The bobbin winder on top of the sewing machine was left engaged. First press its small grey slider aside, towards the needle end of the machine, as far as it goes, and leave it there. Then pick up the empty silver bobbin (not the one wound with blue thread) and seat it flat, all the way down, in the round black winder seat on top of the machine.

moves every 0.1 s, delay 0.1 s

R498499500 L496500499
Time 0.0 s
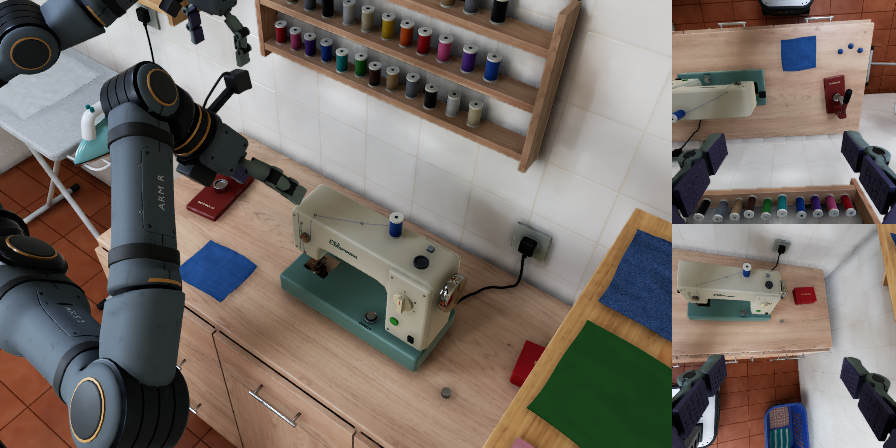C547 R475652412555581522570471435106e446643327 L444664512500600500423500564106e374634479

R498501500e501502501 L496502499
R498505500e501507501 L496507499e500508500
R498513499e502516501 L496514499e500515500
R498521499e504526503 L496522499e500522500
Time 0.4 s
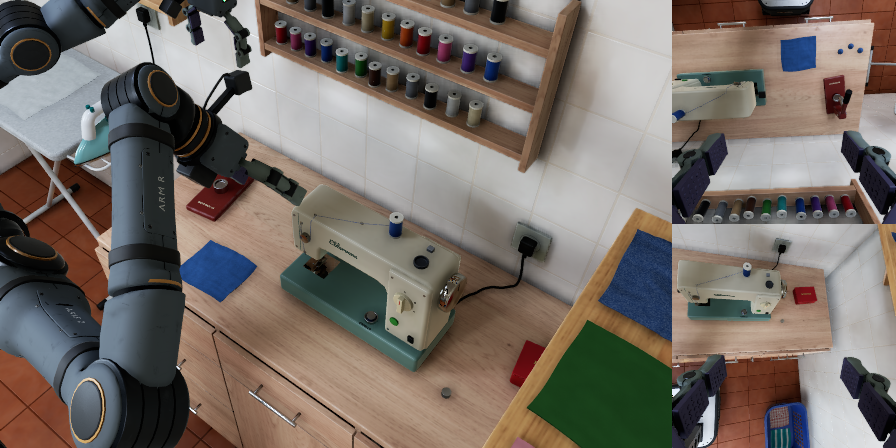C547 R475653412554581522570471435106e446644327 L444665512500600500423500564106e375636479

R498529499e514543509 L496530499e500527500
R498534499e519553514 L496535499e500529499
R498535499e517551513 L497535499e500530499
R499535499e511544509 L497534499e500531499
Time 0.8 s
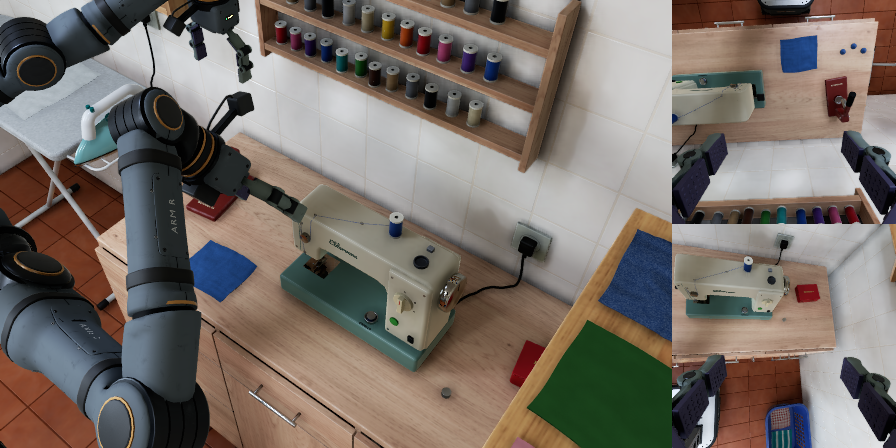C547 R475663412554581523570471435106e451659330 L444675513499600500423500564106e374644478

R498532499e503534502 L496532498e501533500
R497532499e501533501 L495531498e501533500
R497531498e501532501 L495531498e501533500
R498531499e501532501 L495532498e501533501
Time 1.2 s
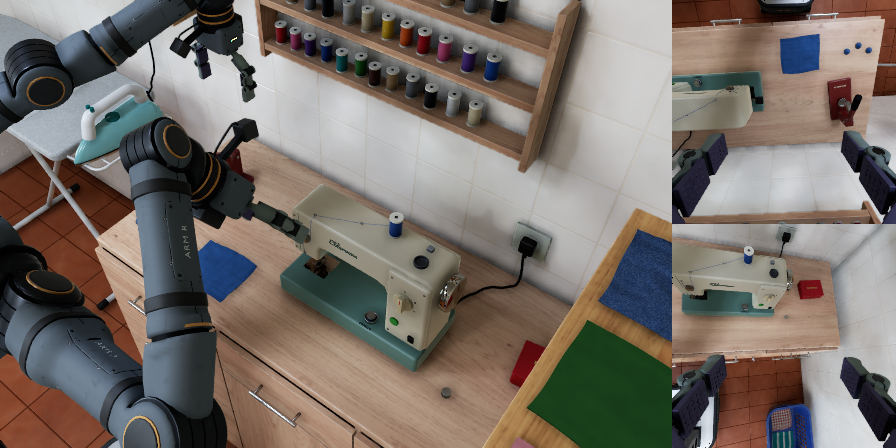C547 R475673412555581522570471435106e451670331 L444685512499600500423500564106e374654478

R499532499e502533502 L496532499e501533501
R499531499e499529499 L496532499e501534501
R498530499e498528498 L496531499e501535501
R498527499e488515490 L496527499e501536501
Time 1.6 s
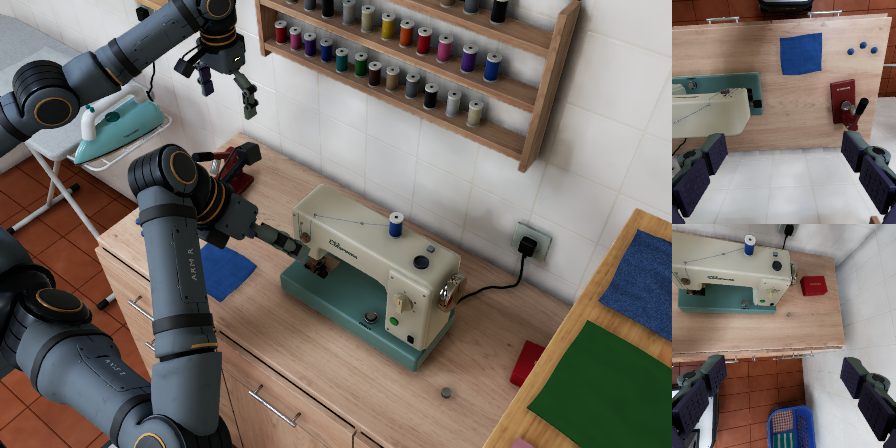C547 R475683412555581522570471434106e451679331 L444696513499600500423500564106e374664478

R498521499e480503486 L495521498e501532501
R498513499e483497488 L495513498
hold
hold
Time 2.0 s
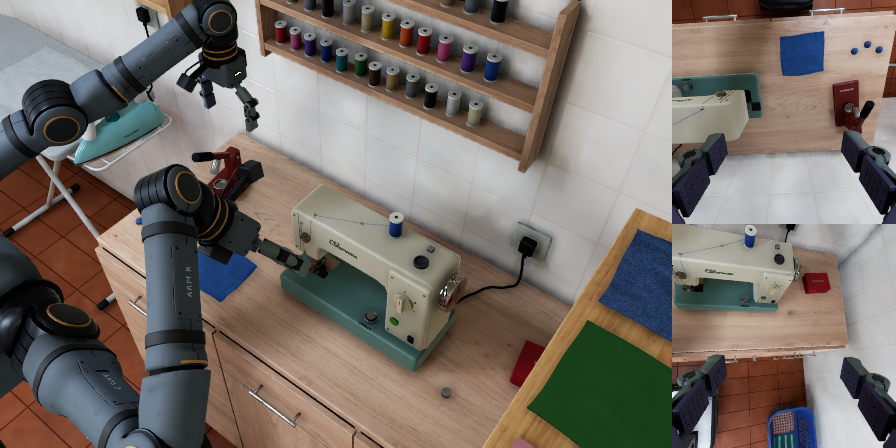C547 R475689412555581522570471435106e447680327 L444701512500600500423500564106e374671479

hold
hold
hold
hold
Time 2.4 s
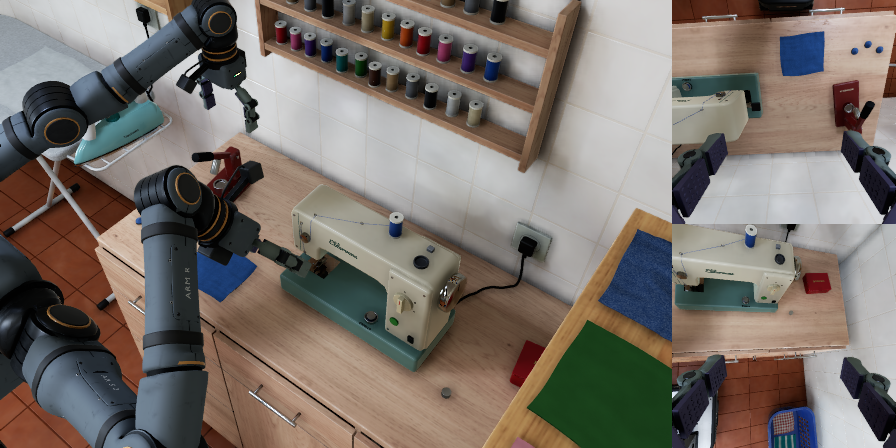C547 R475689412554581522570471435106e446680327 L444701512500600500423500564106e374672479

hold
R500500501501501500500
R504501503502503501500
R511504506504507501500
R519508510506510502500
R527511514507514502500
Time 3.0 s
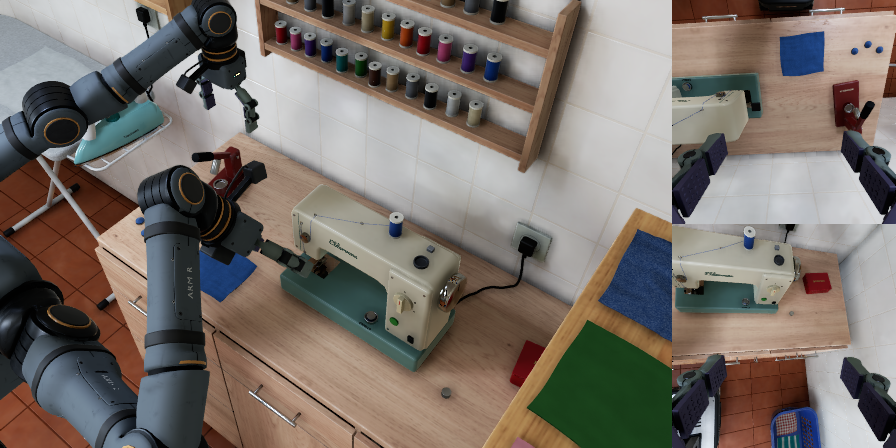C547 R477690412554581522568473432106e446679327 L444701512500600500423500564106e375672479

R534514517509516502500
R541517519510518501500
R546519522511518499500
R550523525511518497500
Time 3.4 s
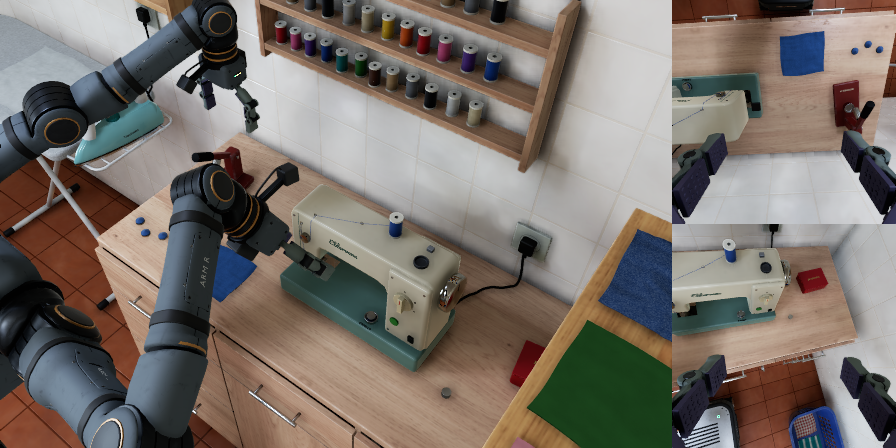C547 R488695418556580520555482418106e442666330 L444701512500600500423500564106e375672479

R552525528511516496500
R549528532510513495500
R545530535510509494500
R539533539509506494500
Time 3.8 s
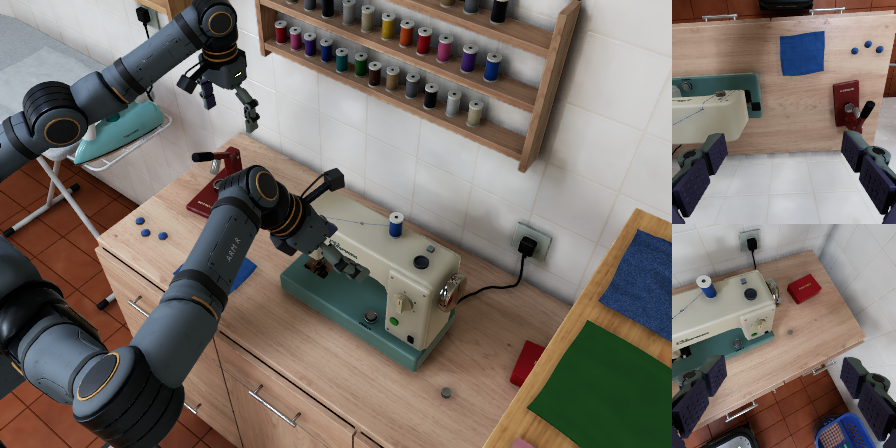C547 R505703426562577517539489409106e441651342 L444701512500600500423500564106e375672479

R533535541508502495500 L496500499
R525536542507499497500
R517536540506497499500
R510534537506496500500
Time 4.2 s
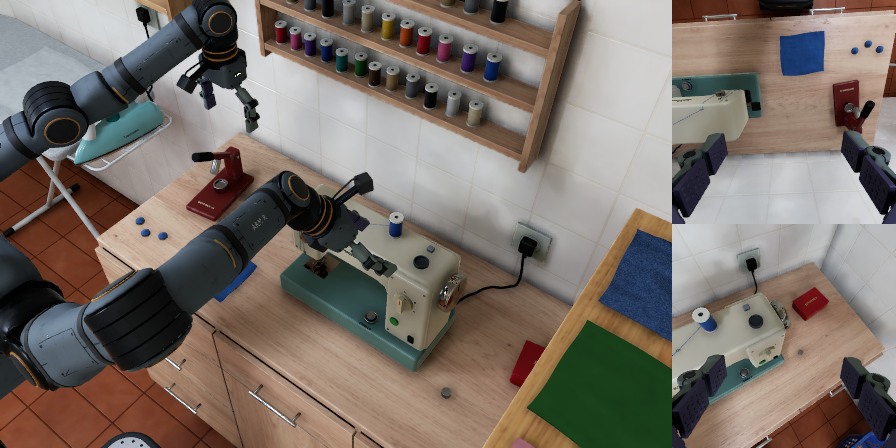C547 R516714439566572521535495407106e443643361 L444701512500600500423500564106e375672479

R505530531505496500500
R501523523504496501500
R499515514
R498507507
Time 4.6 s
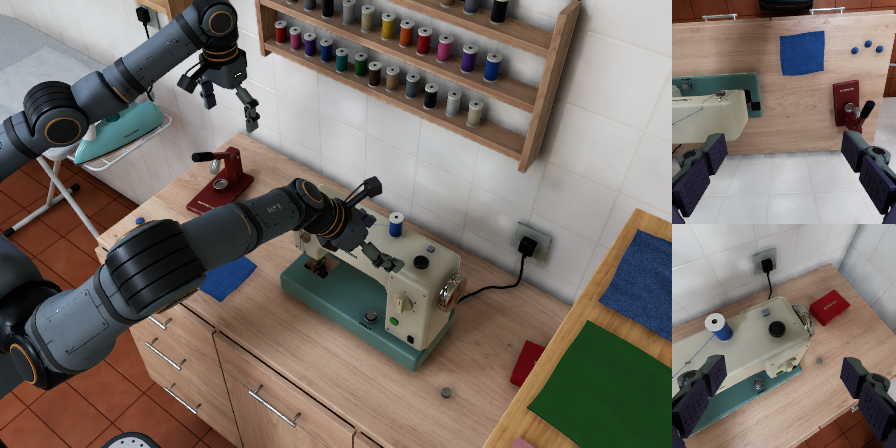C547 R518724448564572526539499408106e445643372 L444701513500600500423500564106e375672479

hold
hold
hold
R498499500
R498499500500500500460
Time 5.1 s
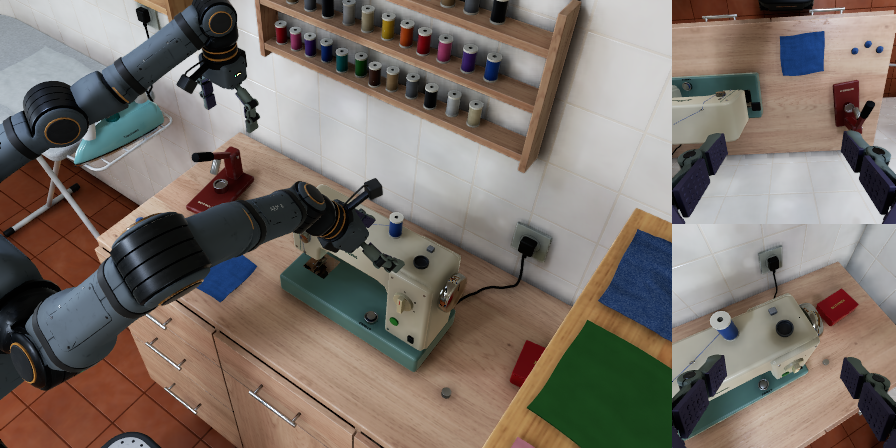C547 R518725449564572528540500408106e445643373 L444701512500600500423500564106e375672479

R501496497500500499460
R505492493500500498460
R512485487501500496460
R519479480502501494460
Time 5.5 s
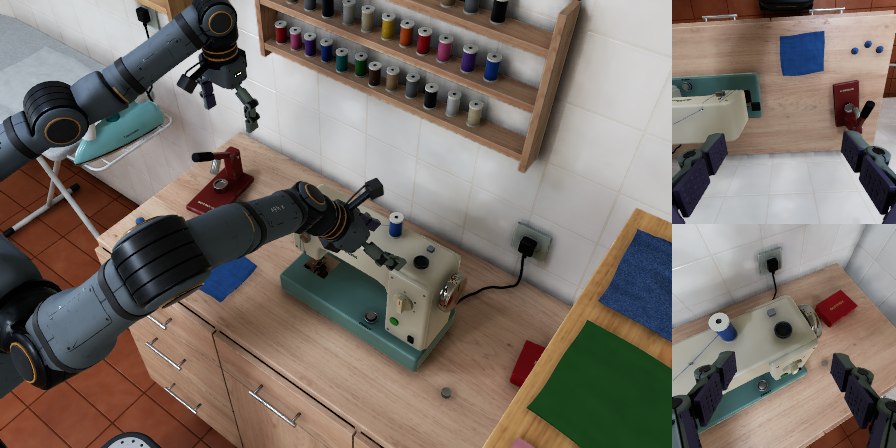C547 R520724448565571528540500408078e446644370 L444701513500600500423500564106e375672479

R527473472502502492460
R532470464502502491460
R536470458502503490460
R537472454502504490466
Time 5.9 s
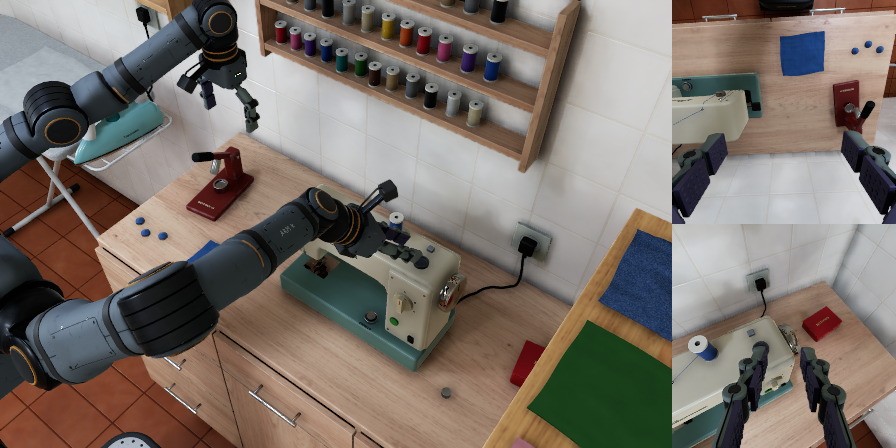C547 R528716440570565529539499408026e448649360 L444701512500600500423500564106e375672479

R537477452502506490500
R535484451502507491500
R532492456502507492500
R528500460502507493500e515598476
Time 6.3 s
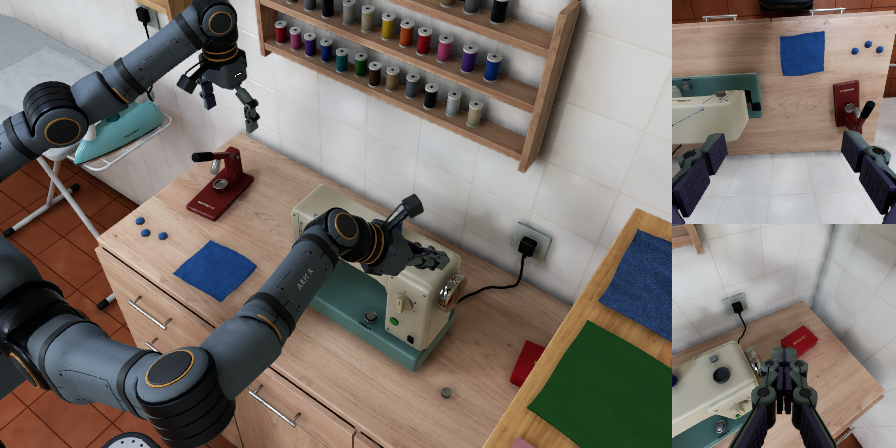C547 R541709424578557526533498406000e454674340 L444701512500600500423500564106e375672479

R522509470501507495500e514598492
R517516480501506497500e511586503
R512521491500505500500e510579517
R506524501500504501500e508579530
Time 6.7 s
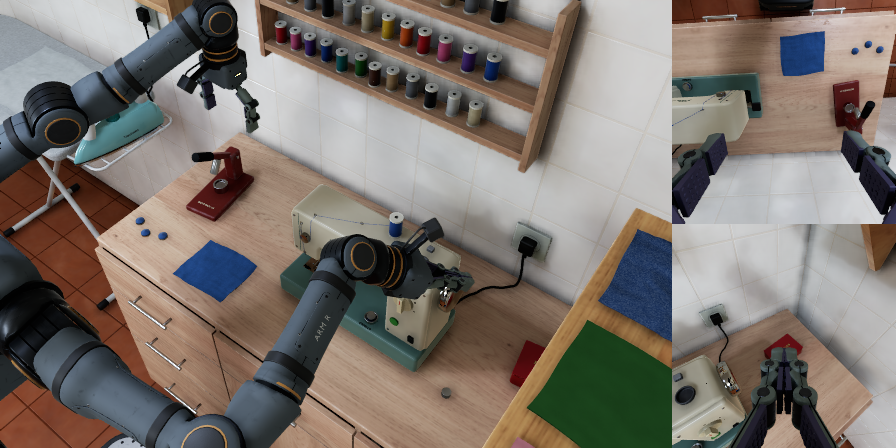C547 R548712417581554522528498404000e457696337 L444701512500600500423500564106e375672479

R500525514500503503500e508584546
R494525528499501505500
R488523541499499506500
R482518552499497507500
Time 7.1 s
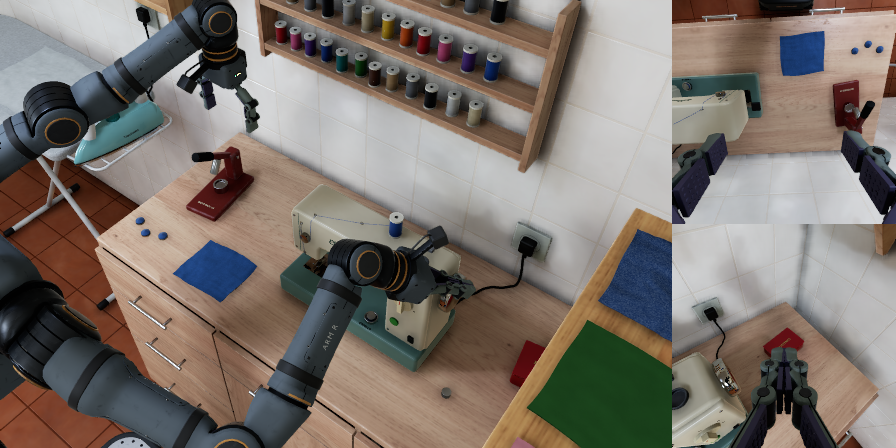C547 R548721423579558520525499403000e460725353 L444701512500600500423500564106e375672479

R478514559499495508500
R477510563498494509500
R481511562498493509500
R487514560497493509500
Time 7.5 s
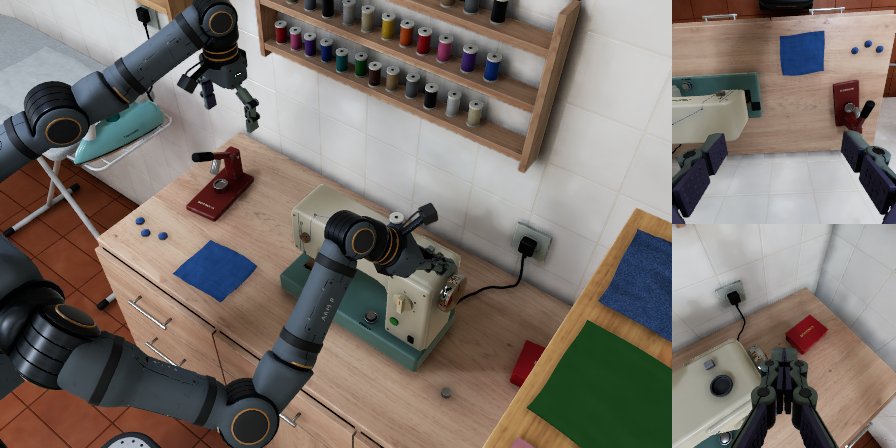C547 R543726441572565524531500405000e459737378 L444701513500600500423500564106e375672479

R494520552497494508500
R501525543497495506500
R506528532498496505500
R509529521
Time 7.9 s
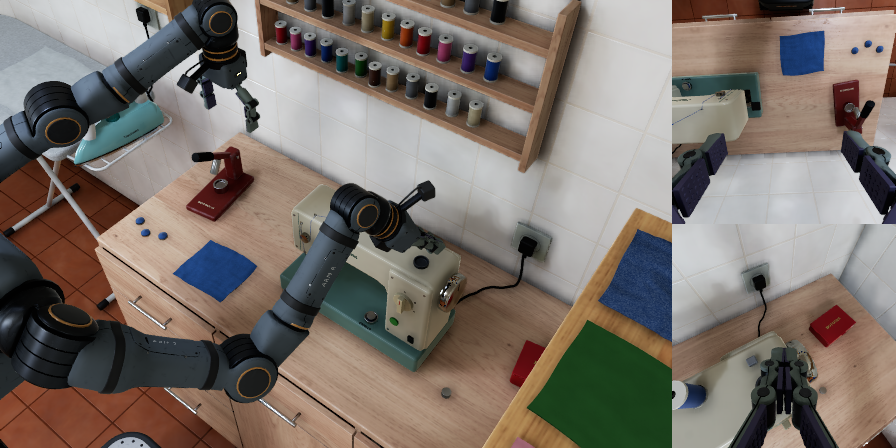C547 R542733457565572525537500407000e456738396 L444701513500600500423500564106e375672479

R509527513
R508524507500499501500
R506520504
R504515503500500500500
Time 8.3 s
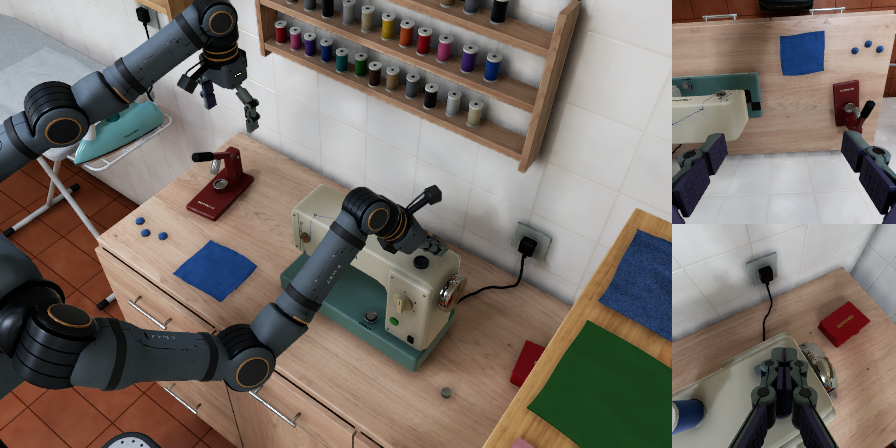C547 R546741460563573526538500408000e455738399 L444701512500600500423500564106e375672479

R501509503
R498504503
R494500504
R490499506
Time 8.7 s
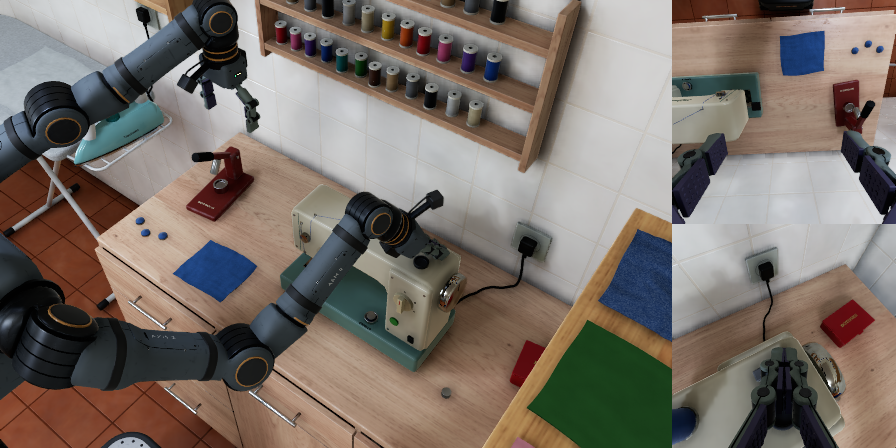C547 R546744461563573526538500407000e454739399 L444701513500600500423500564106e375672479

R486498508
R483498511
R480498513
R478498515
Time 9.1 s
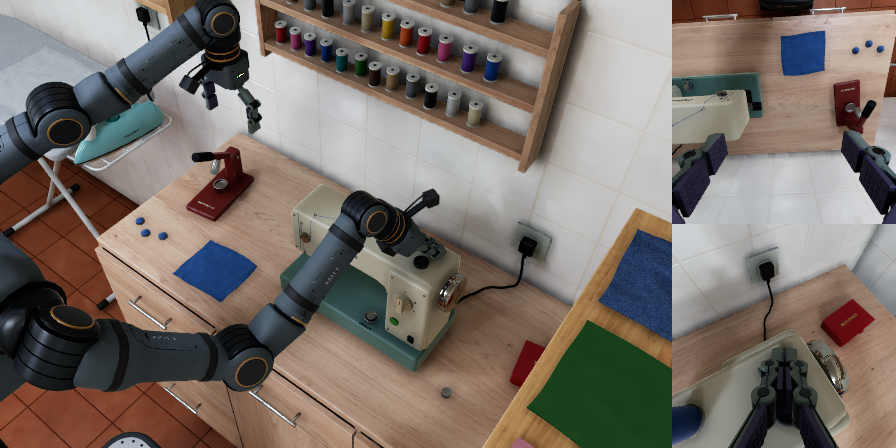C547 R544744463564572525537499407000e453741401 L445701512499600500423499564106e375672479

R480498513 L491500501
R484498511 L491500500e497491497
R489498506 L493500499e500500499
L494500498
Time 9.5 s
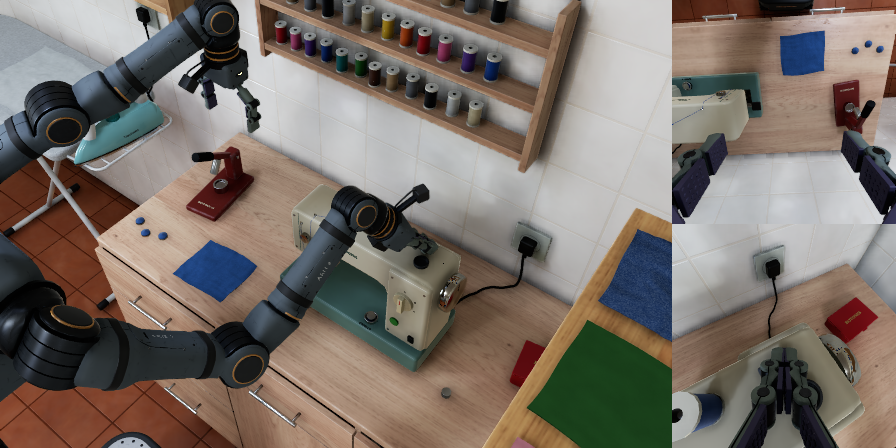C547 R541744465565572524537498407000e451742402 L445701512500600500423500564106e374670478

hold
hold
hold
R496497501
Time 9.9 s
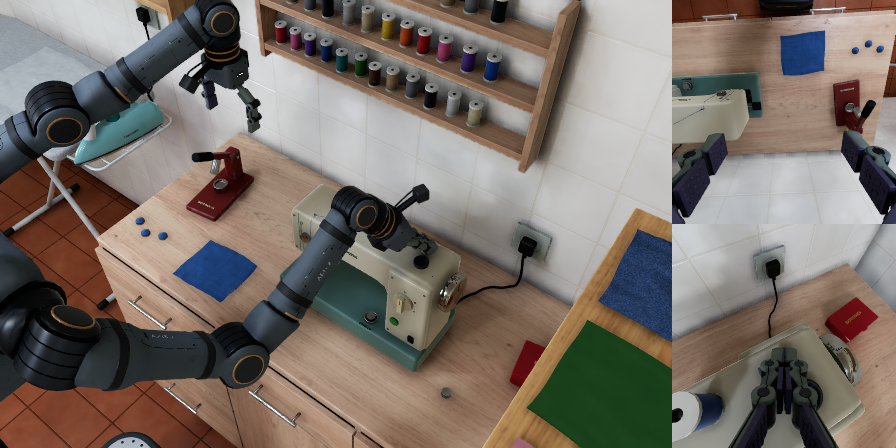C547 R541744465565572525537499407000e451742402 L445701512500600500423500564106e374671479

R500494496
R500484489501503502500
R500473479501507502500
R499466466502513502500
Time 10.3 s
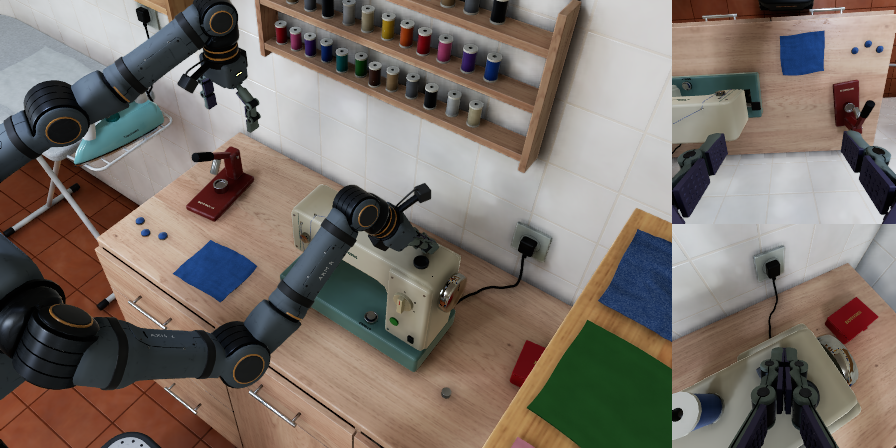C547 R541741463564573524535500406000e453740401 L444701513500600500423500564106e374672479

R501465454502518502500 L496500497
R502471442502522502500 L497500496
R502478434502524501500
R501490429501523501500 L495500499
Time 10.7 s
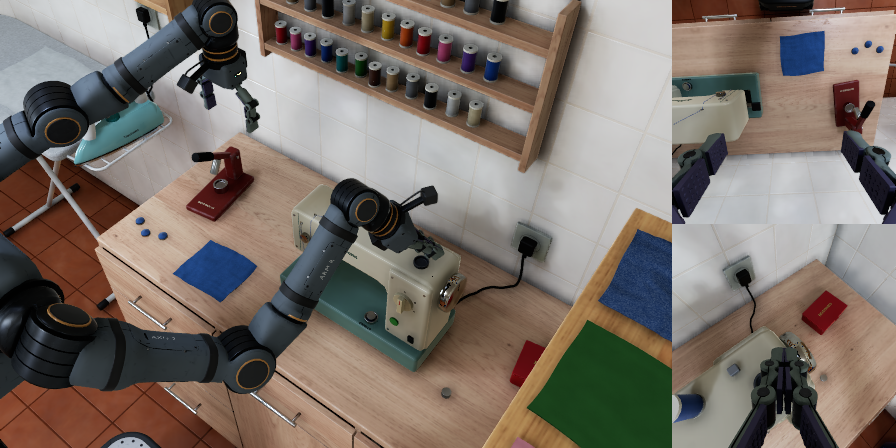C547 R542732447566574512515503401000e457738395 L444701512500600500423500564106e375672478

R501501426500520500540
R500517427497514501540
R500530431495507501540
R497545441493498503540 L496500498
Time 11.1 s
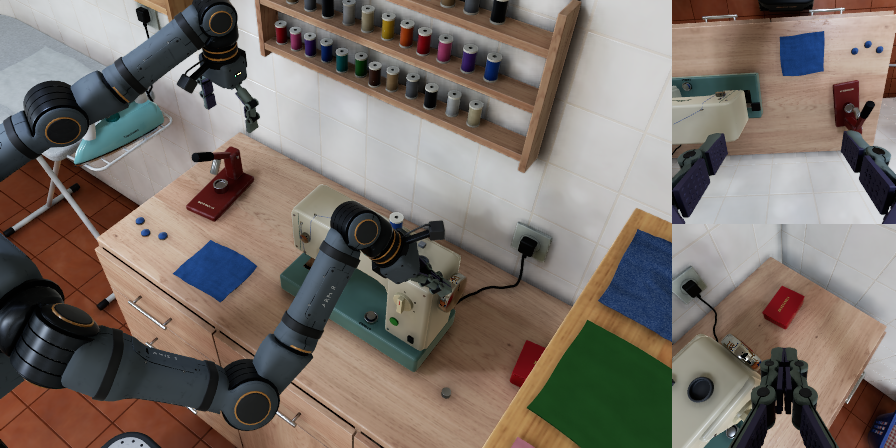C547 R542735425567574500498502400005e459737374 L444701513500600500423500564106e375672479

R495556454493491504537
R492565469494485506500
R492571481496482507500
R494574490499482506500
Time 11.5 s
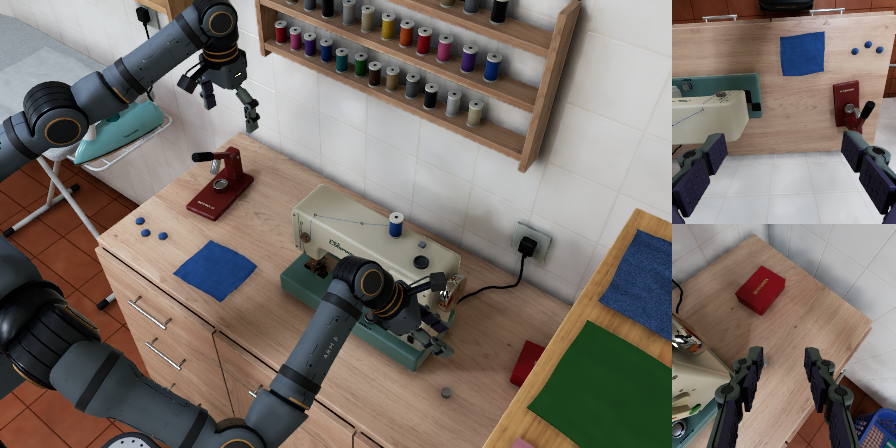C547 R542751414564576501507495400042e457733355 L444701512500600500423500564106e375672479

R499575496502484503500
R505575501505487500500
R510574505507491496500
R513571511506494493500
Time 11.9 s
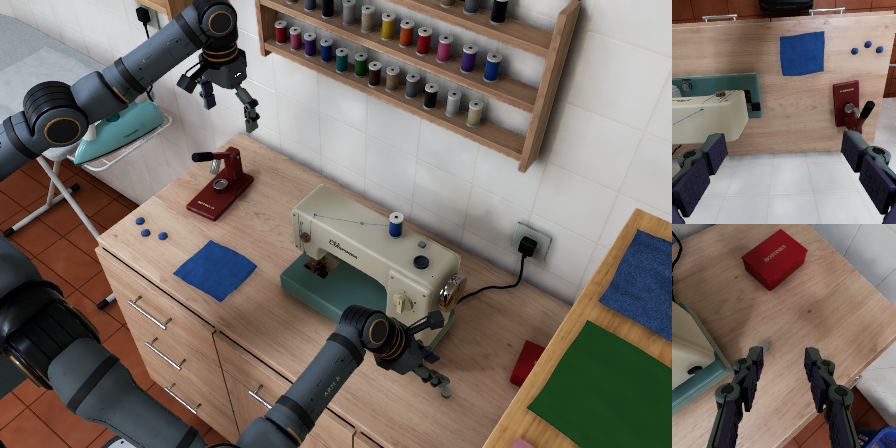C547 R543778413561578514525498403042e451735346 L444701512500600500423500564106e375672479

R514568519505497491500
R511560525503498492500
R507551529502499493500
R503538525
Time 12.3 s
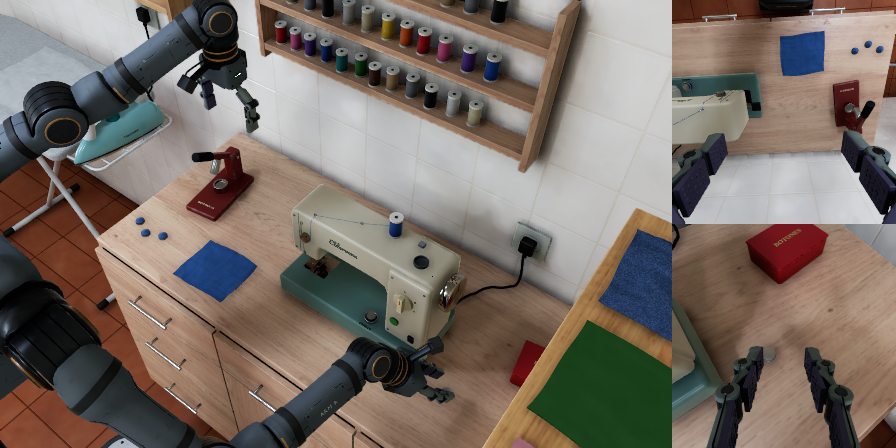C547 R548798418566572519527500404042e445750358 L444701512500600500423500564106e375672479

R501527519500499497500
R500515511
hold
hold
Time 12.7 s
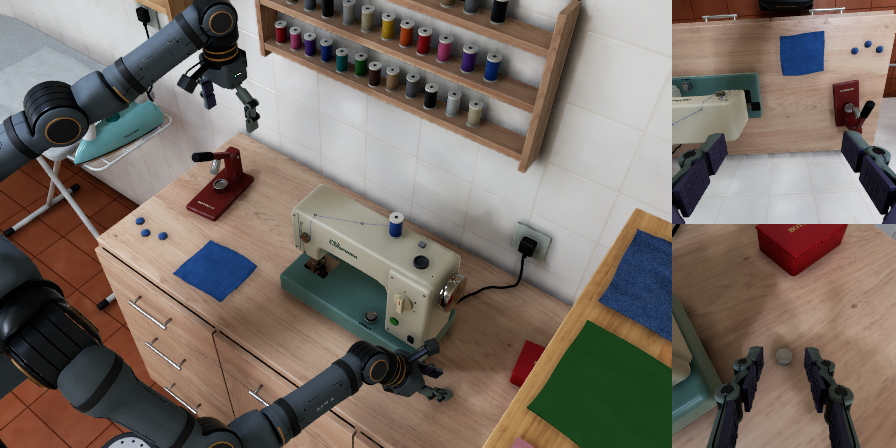C547 R548805423568571520528500404042e443754365 L444701513500600500423500564106e375672479

hold
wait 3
R498497500
hold
hold
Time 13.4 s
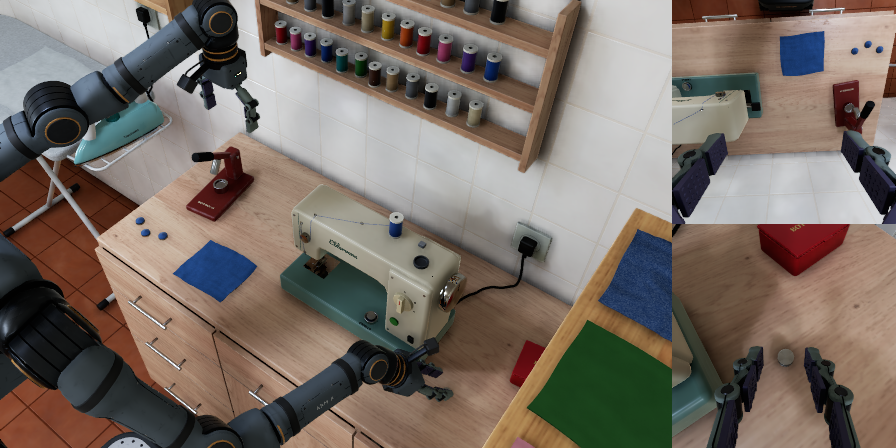C547 R548805423568571520528500404042e443754365 L444701512500600500423500564106e375672479

hold
R502503500
R506507500
R509512501
R509514501
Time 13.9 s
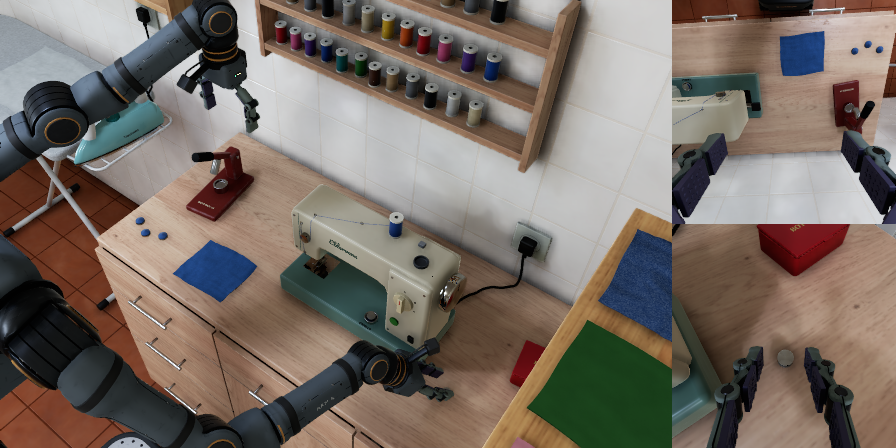C547 R549807423568571520528500404042e444754368 L444701512500600500423500564106e375672479

R506513501
R503511501
R500507500
hold
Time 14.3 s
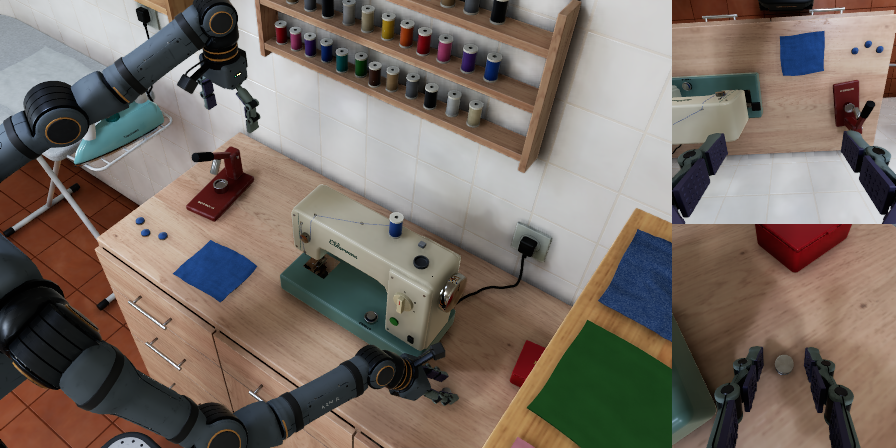C547 R552811424568571520528500404042e444754372 L444701513500600500423500564106e375672479

hold
R499498500501500500467
hold
hold
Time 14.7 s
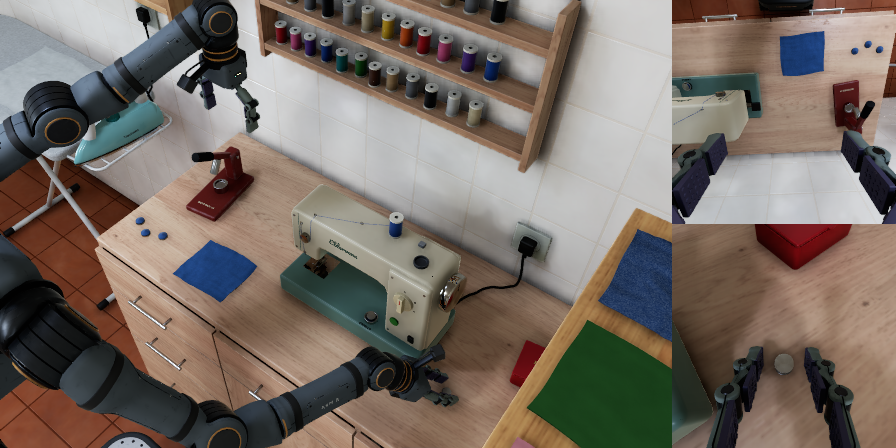C547 R552812424568571520528500404042e444754372 L444701512500600500423500564106e375672479

hold
hold
hold
hold
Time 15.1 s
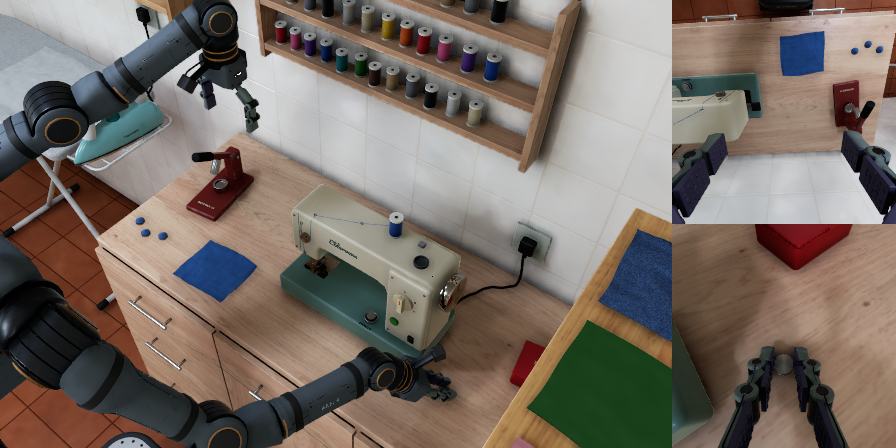C547 R552812424568571520528500404019e444754372 L444701512500600500423500564106e375672479

hold
R499493497
R499486493499501499500
R500478484499501497500
R500471475499501495500
